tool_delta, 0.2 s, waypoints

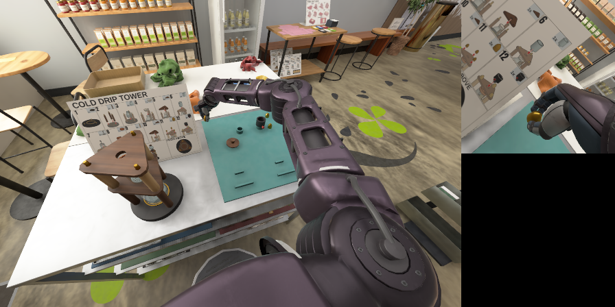R -114 452 566, 1 100 1, -55 0 84, 15, tips 13 26 104, 20 52 105, 5 53 105, -9 34 48, -18 34 43. Base. Head -28 52. Camera 1397, 0 78 62, 100 0 0

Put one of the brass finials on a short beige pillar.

R504498446500500499486t501513496i498494498m500494497r500501499l501499500 B500500500
